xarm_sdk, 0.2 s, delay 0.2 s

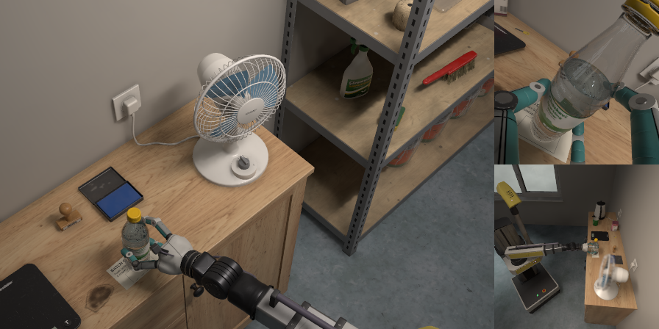R 483 670 101, 52 82 -25, 84 -54 -1, 70, tips 0 -45 148, 32 23 148, -36 24 149. Camera -352 446 1464, 62 -1 -79, 2 -100 4
arm.set_servo_cartesian([483.1, 669.6, 101.3, -178.8, -75.6, 56.4])
arm.set_gripper_position(416)
arm.move_thumb(0.0, -45.1, 147.8)
arm.move_index(32.4, 23.4, 148.5)
arm.move_middle(-36.2, 23.7, 149.0)

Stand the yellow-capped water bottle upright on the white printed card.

arm.set_servo_cartesian([484.4, 669.7, 95.3, -179.2, -74.5, 56.7])
arm.set_gripper_position(329)
arm.move_thumb(0.0, -21.2, 142.2)
arm.move_index(21.8, 7.4, 144.6)
arm.move_middle(-23.7, 8.4, 145.6)
